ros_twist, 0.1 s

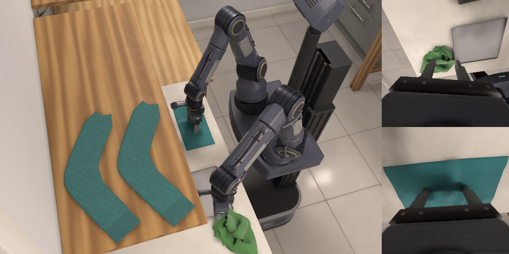R 359 -107 14, 0 0 -100, -2 -100 0, 85. L 426 375 162, 0 0 -100, -27 -96 0, 49. Base. Camera 724 866 1466, -20 -54 -82, -95 30 3

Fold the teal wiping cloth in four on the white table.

right_twist: {linear: {x: 0.000, y: -0.003, z: -0.004}, angular: {x: 0.04, y: 0.00, z: 0.00}}
right_gripper: {position: 0.077}
left_twist: {linear: {x: 0.000, y: 0.000, z: 0.000}, angular: {x: 0.00, y: 0.00, z: 0.00}}
left_gripper: {position: 0.049}
cmd_vel: {linear: {x: 0.000, y: 0.000}, angular: {z: 0.00}}
